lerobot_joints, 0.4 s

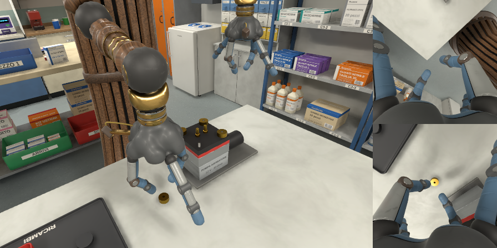R joints -60 33 50 66 -24 -89 -98, 635 100 65, -1 0 -100, -40 92 0, 36, tips 0 -28 179, 146 0 158, 0 28 179, -146 0 158. L joints -43 -56 52 137 41 -94 124, 259 462 199, 0 0 -100, 40 -92 0, 39, tips 0 30 179, 144 0 160, 0 -29 179, -146 0 158. Torso joints 601. Camera 1040 97 472, -84 15 -52, 21 98 -5
{"right_j1.pos": -59.6, "right_j2.pos": 32.8, "right_j3.pos": 49.6, "right_j4.pos": 65.8, "right_j5.pos": -24.4, "right_j6.pos": -88.8, "right_j7.pos": -98.1, "right_grip.pos": 18, "right_thumb_x.pos": 0.0, "right_thumb_y.pos": -27.9, "right_thumb_z.pos": 179.0, "right_index_x.pos": 145.8, "right_index_y.pos": 0.1, "right_index_z.pos": 157.5, "right_middle_x.pos": 0.1, "right_middle_y.pos": 27.7, "right_middle_z.pos": 178.8, "right_ring_x.pos": -145.8, "right_ring_y.pos": 0.1, "right_ring_z.pos": 157.5, "left_j1.pos": -43.3, "left_j2.pos": -55.7, "left_j3.pos": 52.3, "left_j4.pos": 137.1, "left_j5.pos": 40.7, "left_j6.pos": -94.0, "left_j7.pos": 124.2, "left_grip.pos": 20, "left_thumb_x.pos": 0.0, "left_thumb_y.pos": 29.7, "left_thumb_z.pos": 178.7, "left_index_x.pos": 143.7, "left_index_y.pos": -0.2, "left_index_z.pos": 159.7, "left_middle_x.pos": 0.0, "left_middle_y.pos": -29.0, "left_middle_z.pos": 178.5, "left_ring_x.pos": -145.6, "left_ring_y.pos": 0.2, "left_ring_z.pos": 157.7, "t1.pos": 600.7}

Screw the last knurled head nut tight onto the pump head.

{"right_j1.pos": -59.3, "right_j2.pos": 32.6, "right_j3.pos": 49.6, "right_j4.pos": 65.5, "right_j5.pos": -24.2, "right_j6.pos": -88.1, "right_j7.pos": -98.2, "right_grip.pos": 19, "right_thumb_x.pos": 0.0, "right_thumb_y.pos": -27.9, "right_thumb_z.pos": 179.0, "right_index_x.pos": 145.4, "right_index_y.pos": 0.1, "right_index_z.pos": 157.6, "right_middle_x.pos": 0.2, "right_middle_y.pos": 27.9, "right_middle_z.pos": 178.6, "right_ring_x.pos": -145.4, "right_ring_y.pos": 0.1, "right_ring_z.pos": 157.9, "left_j1.pos": -43.3, "left_j2.pos": -55.7, "left_j3.pos": 52.3, "left_j4.pos": 137.1, "left_j5.pos": 40.7, "left_j6.pos": -94.0, "left_j7.pos": 124.2, "left_grip.pos": 20, "left_thumb_x.pos": 0.0, "left_thumb_y.pos": 29.3, "left_thumb_z.pos": 179.0, "left_index_x.pos": 145.6, "left_index_y.pos": -0.2, "left_index_z.pos": 157.8, "left_middle_x.pos": 0.0, "left_middle_y.pos": -29.3, "left_middle_z.pos": 178.7, "left_ring_x.pos": -145.7, "left_ring_y.pos": 0.2, "left_ring_z.pos": 157.5, "t1.pos": 600.7}
